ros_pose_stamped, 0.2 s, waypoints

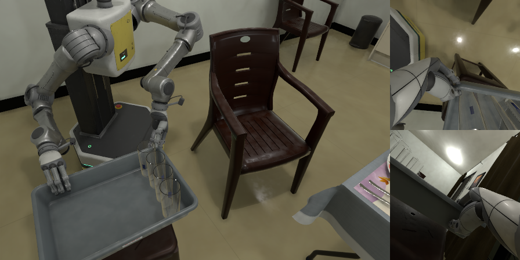R 169 -666 593, 51 -56 -65, 45 -47 76, 3, tips 16 35 133, 25 56 134, 5 53 132, -12 53 131. L 408 -426 622, 1 -90 -43, 2 -43 90, 4, tips 17 -40 135, 27 -61 137, 5 -60 136, -12 -52 131. Camera 649 -1069 1337, -11 73 -67, 98 20 7
right_pose: {position: {x: 0.1687, y: -0.6663, z: 0.5935}, orientation: {x: 0.846, y: 0.333, z: 0.149, w: 0.389}}
right_gripper: {position: 0.0028}
right_thumb: {thumb_x: 0.0161, thumb_y: 0.0351, thumb_z: 0.1334}
right_index: {index_x: 0.0248, index_y: 0.0556, index_z: 0.1337}
right_middle: {middle_x: 0.0052, middle_y: 0.0527, middle_z: 0.1322}
right_ring: {ring_x: -0.0115, ring_y: 0.0529, ring_z: 0.1312}
left_pose: {position: {x: 0.4084, y: -0.4260, z: 0.6215}, orientation: {x: 0.844, y: 0.010, z: -0.003, w: 0.536}}
left_gripper: {position: 0.0036}
left_thumb: {thumb_x: 0.0168, thumb_y: -0.0403, thumb_z: 0.1348}
left_index: {index_x: 0.0269, index_y: -0.0606, index_z: 0.1368}
left_middle: {middle_x: 0.0045, middle_y: -0.0597, middle_z: 0.1357}
left_ring: {ring_x: -0.0119, ring_y: -0.0521, ring_z: 0.1307}

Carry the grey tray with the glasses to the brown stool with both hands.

right_pose: {position: {x: 0.1703, y: -0.6643, z: 0.5907}, orientation: {x: 0.836, y: 0.334, z: 0.160, w: 0.405}}
right_gripper: {position: 0.0000}
right_thumb: {thumb_x: 0.0210, thumb_y: 0.0759, thumb_z: 0.1125}
right_index: {index_x: 0.0213, index_y: 0.0403, index_z: 0.1269}
right_middle: {middle_x: 0.0053, middle_y: 0.0466, middle_z: 0.1283}
right_ring: {ring_x: -0.0112, ring_y: 0.0468, ring_z: 0.1281}
left_pose: {position: {x: 0.4106, y: -0.4236, z: 0.6207}, orientation: {x: 0.836, y: 0.012, z: -0.002, w: 0.549}}
left_gripper: {position: 0.0000}
left_thumb: {thumb_x: 0.0227, thumb_y: -0.0818, thumb_z: 0.1128}
left_index: {index_x: 0.0201, index_y: -0.0339, index_z: 0.1237}
left_middle: {middle_x: 0.0051, middle_y: -0.0451, middle_z: 0.1286}
left_ring: {ring_x: -0.0115, ring_y: -0.0480, ring_z: 0.1286}
